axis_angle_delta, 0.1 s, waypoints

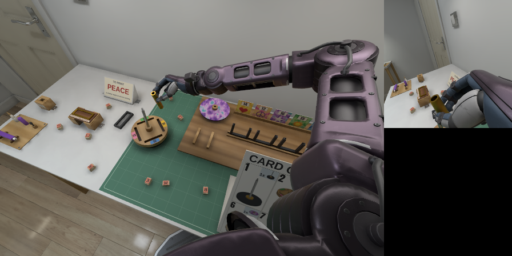R 538 -114 1033, 3 82 -57, 100 1 7, 10, tips 14 26 104, 21 49 105, 6 48 105, -9 36 47, -18 35 43. Base. Head -26 54. Camera 117 -35 1428, 53 -26 -81, -44 -90 0

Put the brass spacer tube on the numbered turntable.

position: 3.3 4.9 1.6; rotation: 0.58 0.11 -0.81 18.3; gripper: 0.0; thumb: 0.2 1.7 -0.6; index: -0.2 -0.9 -0.3; middle: -0.2 -0.9 -0.5; ring: 0.0 -0.1 0.0; little: 0.0 0.0 0.1
base: 0.0 0.0 0.0
head: 0.1 0.0
